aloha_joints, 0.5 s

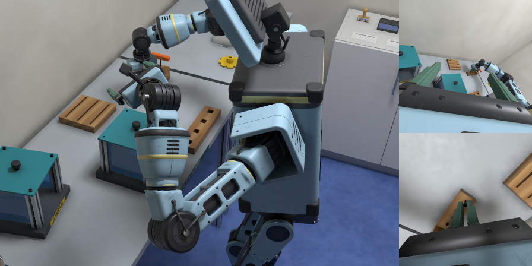R joints 94 51 -103 70 93 -73 -108, 527 -427 89, 1 0 -100, 80 60 0, 9. L joints 72 59 -14 131 93 -69 -137, 377 196 530, 61 -74 -29, -63 -68 39, 110. Torso joints 515. Base. Camera -10 1374 1325, 13 -77 -62, -98 -19 3
[1.249, 1.024, -0.236, 2.289, 1.626, -1.203, -2.397, 1.00, 1.636, 0.896, -1.799, 1.227, 1.618, -1.281, -1.888, 0.08, 0.515, 0.000, 0.000, 0.000]

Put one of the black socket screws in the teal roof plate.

[1.250, 1.024, -0.236, 2.288, 1.626, -1.204, -2.397, 1.00, 1.774, 0.950, -1.813, 1.641, 1.595, -1.373, -1.958, 0.00, 0.515, 0.000, 0.000, 0.000]
